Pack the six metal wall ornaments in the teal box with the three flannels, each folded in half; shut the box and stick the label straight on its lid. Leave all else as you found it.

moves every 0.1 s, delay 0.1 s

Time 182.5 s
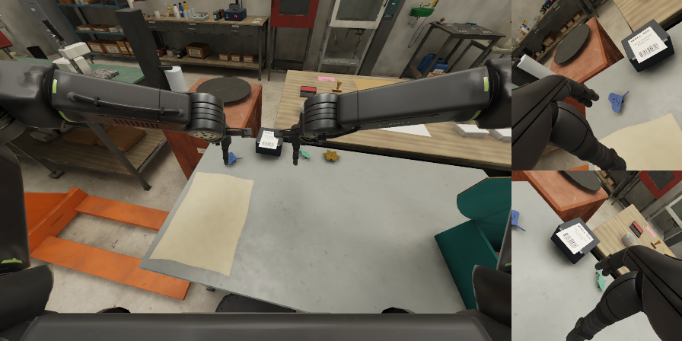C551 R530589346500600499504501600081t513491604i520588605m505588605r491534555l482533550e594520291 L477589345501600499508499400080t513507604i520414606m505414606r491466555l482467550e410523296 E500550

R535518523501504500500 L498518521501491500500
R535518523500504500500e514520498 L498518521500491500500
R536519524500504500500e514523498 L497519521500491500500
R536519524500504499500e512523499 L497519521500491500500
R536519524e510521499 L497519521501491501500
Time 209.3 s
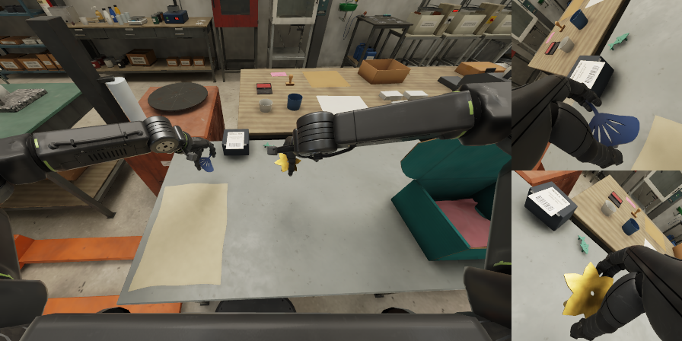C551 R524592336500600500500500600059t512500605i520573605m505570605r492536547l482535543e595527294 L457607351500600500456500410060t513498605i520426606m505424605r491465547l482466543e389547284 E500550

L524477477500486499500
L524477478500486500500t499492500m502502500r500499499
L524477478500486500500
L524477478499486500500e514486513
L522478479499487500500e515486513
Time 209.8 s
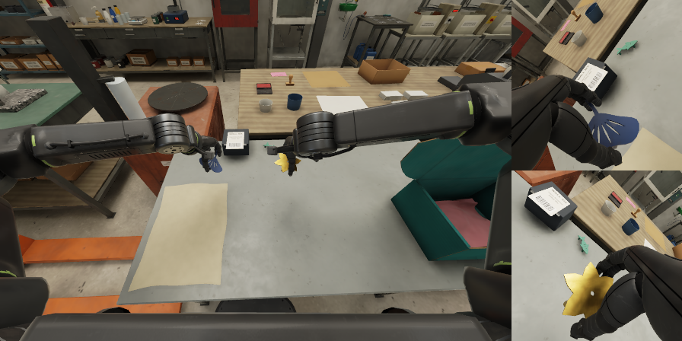C551 R524592336500600500500500600059t512500605i520573605m505570605r492536547l482535543e595527294 L466598343500600500474500403060t511498605i520426606m506424605r491464547l482465543e392543287 E500550

L519481481500489500500t502492501e515487512
L515485485500492500500e514488510
L511489489500494500500e510488507
Le507490504
hold
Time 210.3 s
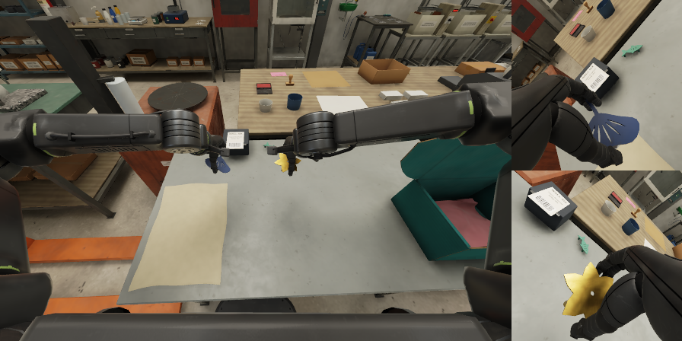C551 R524592336500600500500500600059t512500605i520573605m505570605r492536547l482535543e595527294 L472592338500600500485500401060t513498605i520426606m506424605r491464547l482465543e396538291 E500550

L501498498
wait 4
L500500499
hold
hold
B498498500
B494491501
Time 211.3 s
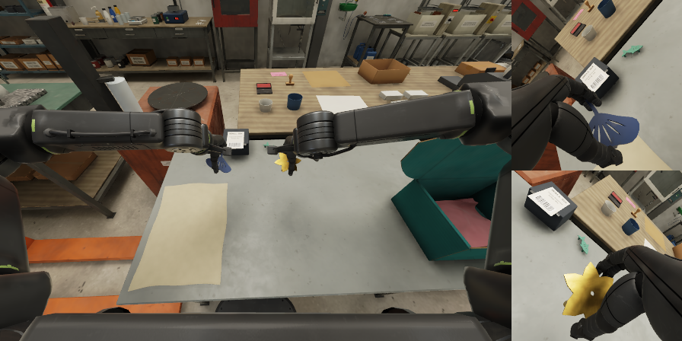C551 R524592336500600500500500600059t512500605i520573605m505570605r492536547l482535543e595527294 L472592337500600500486500401060t513498605i520426606m506424605r491464547l482465543e397537291 E500550

L500499498t502492500i499504500m500502501 B487481502
B479471503
B472462503
B467454503
B464449504
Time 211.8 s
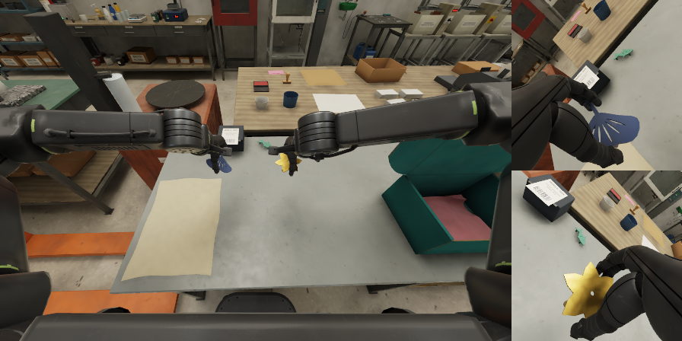C551 R525592335500600499500501600059t512500605i520573605m505570605r492536547l482535543e597527292 L473592337500600500486500401060t514498605i520426606m506423606r491464547l482465543e398537290 E500550

B462446505
B460444505
B460445505
Lt499492500m500503500 B462447504
B466452504
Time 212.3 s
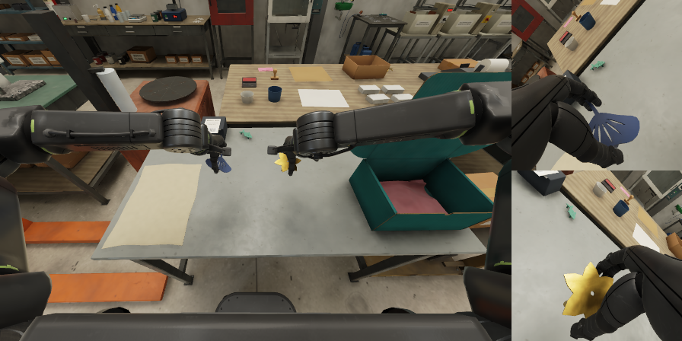C551 R524592336500600500500500600059t512500605i520573605m505570605r492536547l482535543e598527292 L472592337500600500486500401060t514498605i520426606m505423606r491464547l482465543e399537289 E500550

B470458504
B476466503
B483475502
B490486501
B496494501
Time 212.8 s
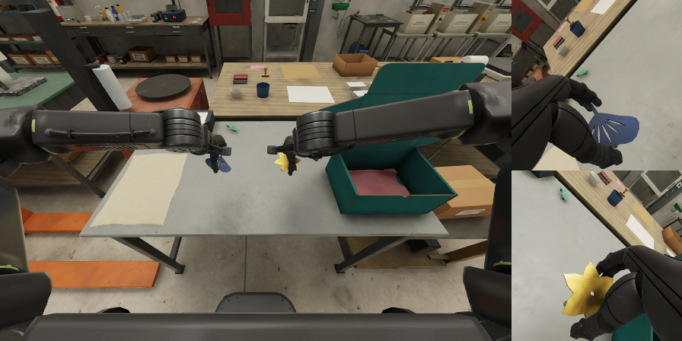C551 R523592337500600500500500600059t512500605i520573605m505570605r492536547l482535543e594527294 L472592338500600500486500401060t513498605i520426606m505423606r491464547l482465543e396538291 E500550

B499493500
B500486500
B499476500
B499467500
B498459499
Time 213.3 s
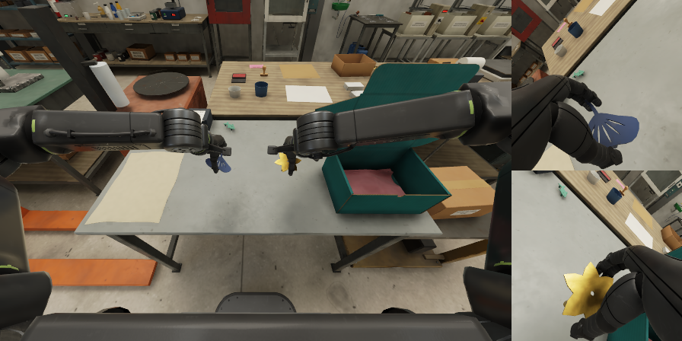C551 R525592336501600499500501600059t512500605i520573605m505570605r492536547l482535543e598527293 L473592337501600500486500401060t513498605i520426606m505423606r491464547l482465543e399537290 E500550

B498452499
B498445499
B499439500
B498435500
B498432499
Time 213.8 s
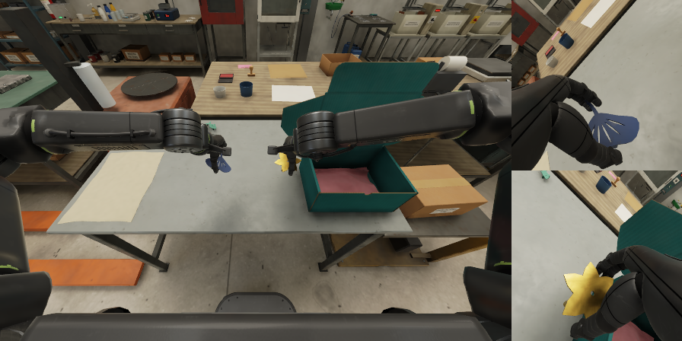C551 R524592336500600500500500600059t512500605i520573605m505570605r492536547l482535543e596527294 L472592337500600500486500401060t513498605i520426606m505423606r491464547l482465543e398537291 E500550

B497430499
B498429499
B497429499
B498430499
B498433499
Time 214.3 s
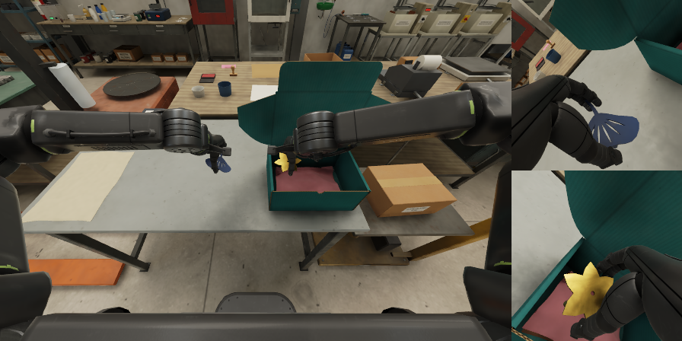C551 R524592336500600500500500600059t512500605i520573605m505570605r492536547l482535543e599527293 L472592337500600500486500401060t513498605i520426606m505423606r491464547l482465543e400537291 E500550

B498437499
B498441499
B498447500
B498454500
B498462500
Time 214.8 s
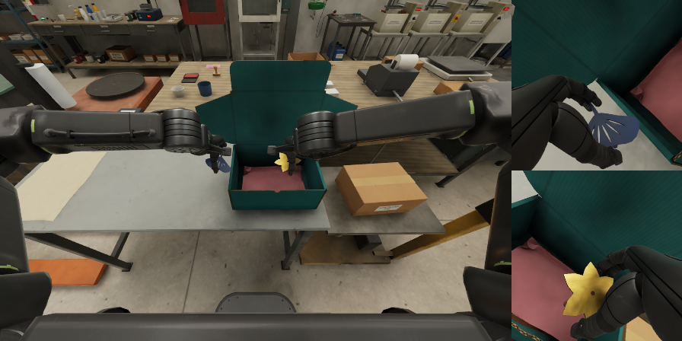C551 R524592336500600500500500600059t512500605i520573605m505570605r492536547l482535543e595527294 L472592337500600500486500401060t513498605i520426606m505423606r491464547l482465543e396537291 E500550

B499469500
B500478500
L498500499 B500487499
hold
hold
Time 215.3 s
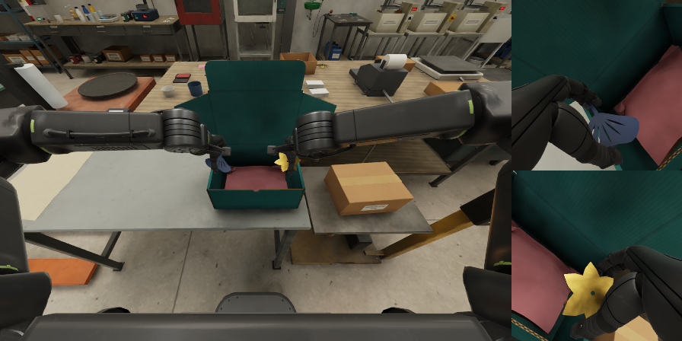C551 R523592336500600500500500600059t512500605i520573605m505570605r492536547l482535543e594527294 L472592337500600500486500401060t513498605i520426606m505423606r491464547l482465543e395537291 E500550

hold
hold
hold
hold
hold
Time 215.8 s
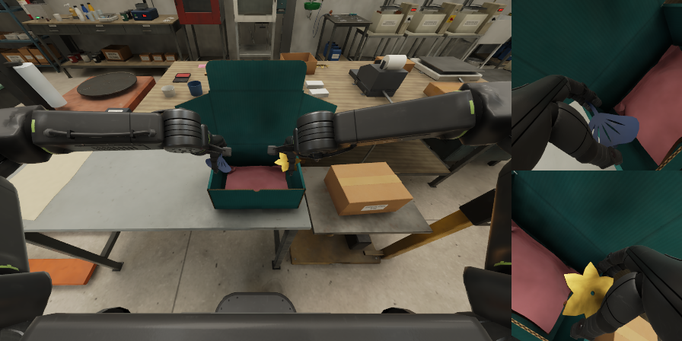C551 R524592336500600500500500600059t512500605i520573605m505570605r492536547l482535543e595527294 L472592337500600500486500401060t513498605i520426606m505423606r491464547l482465543e397537291 E500550

hold
hold
R499501501500499500500 L501501501
R499502504500498500500 L504502504
R497506509500496500500 L508506509
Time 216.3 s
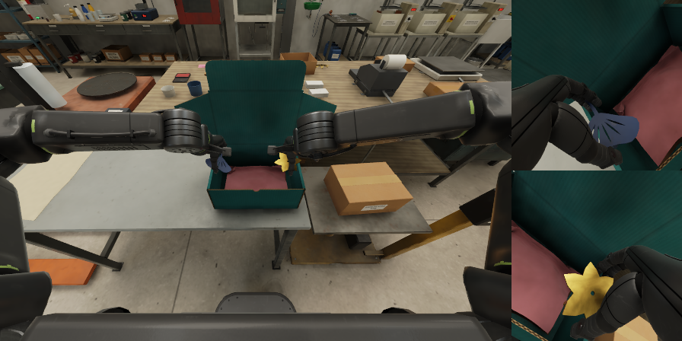C551 R524592336500600500500500600059t512500605i520573605m505570605r492536547l482535543e595527294 L472592337500600500486500401060t513498605i520426606m505423606r491464547l482465543e397537291 E500550

R495509514500494500500 L512509515500501500500
R493513518501491500500 L516513520
R492515522501490500500 L518515523
R492518521501490500500 L519518523501501500500
R493521519501491500500 L517521521
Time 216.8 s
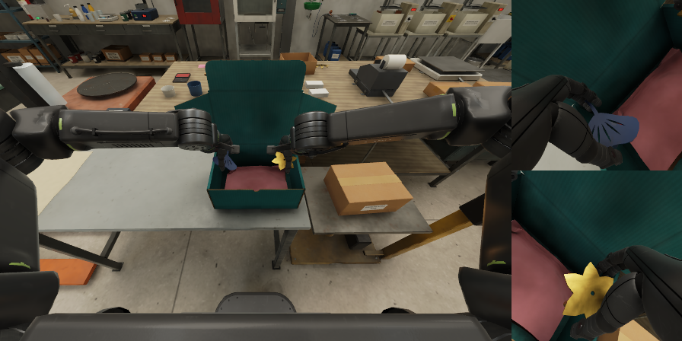C551 R522597343500600500490500599059t512500605i520573605m505570605r492536547l482535543e593531296 L477597344500600499485499401060t513498605i520426606m505423606r491464547l482465543e404540297 E500550

R495526514501493500500 L513526516501501500500
R497530510501495500500 L509530512e513516510
R498534505 L505534507e509517507
R499536502 L503536503e508519506
R500538499500499501500 L501538501e507520505
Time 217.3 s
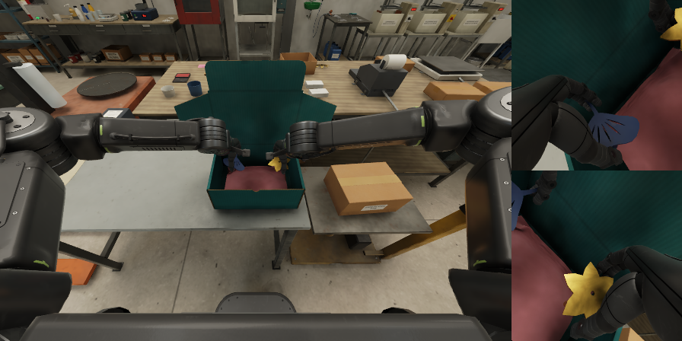C551 R520608348501600500482500598059t512500605i520573605m505570605r492536547l482535543e591538299 L482608350500600500484500401060t513498605i520426606m505423606r491464547l482465543e409546301 E500550

R500538499 L500538501
R500537498 L500537500
R500534498 L500534500
R500530498 L500530500
R500526499 L499526500
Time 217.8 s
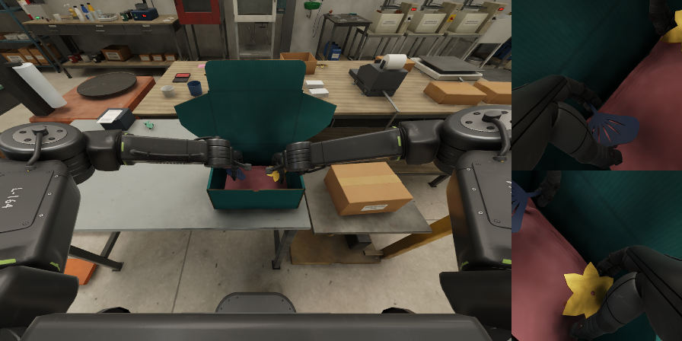C551 R520622348500600500481500598059t512500605i520573605m505570605r492536547l482535543e589547301 L482622351500600500484500401060t513498605i520426606m505423606r491464547l482465543e411554302 E500550

R500521499 L499521499
R500518499 L500517499t502492501m501503500
R500515499 L500515498
R500512499 L500512499
R500509499 L500509499e503504501
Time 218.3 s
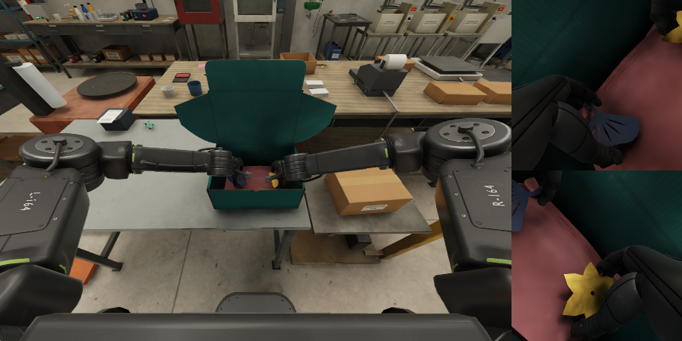C551 R520630348500600500481500598059t512500605i520573605m505570605r492536547l482535543e588551302 L482630351500600500484500401060t513498605i520426606m505424606r491464547l482465543e412558302 E500550

R500506499 L500506499e504500502
L500503499t499492500e502500501
hold
hold
hold
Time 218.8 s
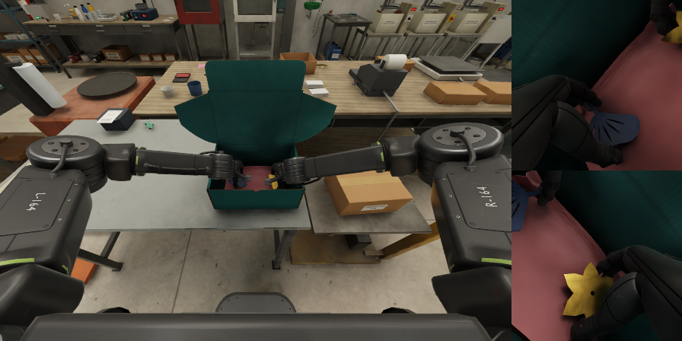C551 R520633348500600500481500598059t512500605i520573605m505570605r492536547l482535543e588553302 L482633351500600500484500401060t513498605i520426606m505424606r491464547l482465543e412559302 E500550

R500500498 L500500499
R500501498 L500501499
hold
R500501499 L500502499
R500501499
hold
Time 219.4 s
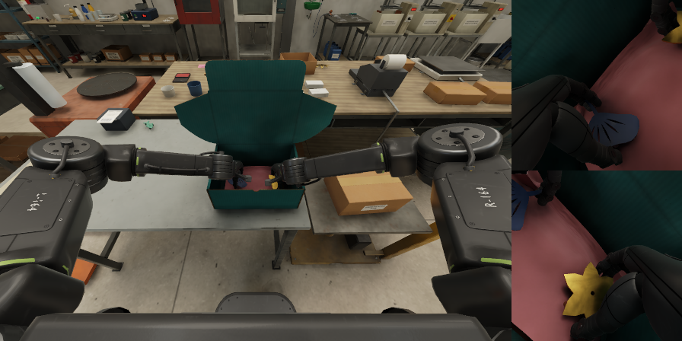C551 R520633348500600500481500598059t512500605i520573605m505570605r492536547l482535543e588553302 L482633351500600500484500401060t512498605i520427605m505423606r491464547l482465543e412560302 E500550

hold
hold
Rt501506500i500496500 Lt501494500i499503500m501502500
Rt500502500i500499500 Lt500498500i500501500m500501500
Rt500499500i500501500m500501500 Lt500501500i500499500m500499500
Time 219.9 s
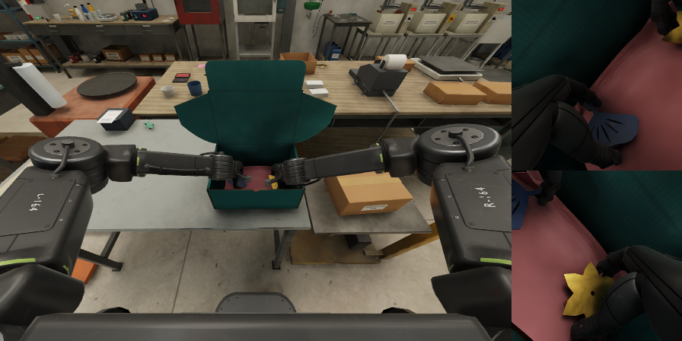C551 R520634348500600500481500598059t512500605i520573605m505570605r492536547l482535543e588553302 L482633351500600500484500401060t512498605i520427605m505423606r491464547l482465543e413560302 E500550

Rt500499500i500501500m500502500 Lt500501500i500498500
Rt500498500i500502500m500503500 Lt500502500i500498500m500498500
Rt500498500i500502500m500503500 Lt500502500i500497500m500497500
Rt500494499i500507500m500507500r500499501l500499501 Lt500506500i500493500m500494500r500501501l500500501
Rt501493499i500510500m500512500l500500502 Lt500509499i500489500m500491500l500501503
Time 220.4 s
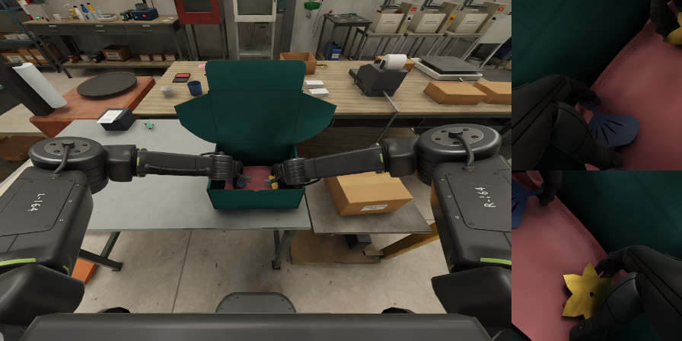C551 R520633348500600500481500598068t512496604i520578605m505574605r492536547l482535543e588553302 L482634351500600500484500401069t512502605i520422606m505419606r491464547l482465543e413560302 E500550

Rt501496499i500508500m500511500r500498505l500499503 Lt500507499i500491499r500500504
Rt501500500r500499504l501498504 Li500495499r500501503l501501505
Rt500503501l501498504 Lr500501506
Rt500502501r500500502l500500502 Lt501500500l501501503
Rl500500502 Lr500500504
